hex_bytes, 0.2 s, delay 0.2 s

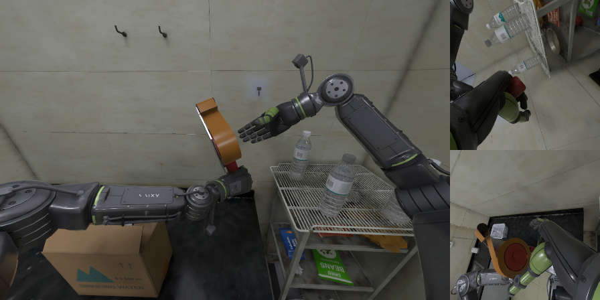R 56 132 404, -89 33 -32, -14 47 87, 96, tips 15 -31 112, 21 124 112, 4 124 113, -13 125 110, -29 120 89. L 52 325 454, 7 22 97, -100 7 6, 0, tips 4 -18 123, 19 -24 91, 5 -37 68, -9 -32 64, -19 -32 62. Base. Head -14 26. Camera 1467, 0 44 90, 100 0 0

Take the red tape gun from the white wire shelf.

800800800800800800000800800800800800800800800800800800800800800800800800800800800800F487BF80E7F37FC7AE80E8007D57DF7FB7E37E57F17F580E800800800800800
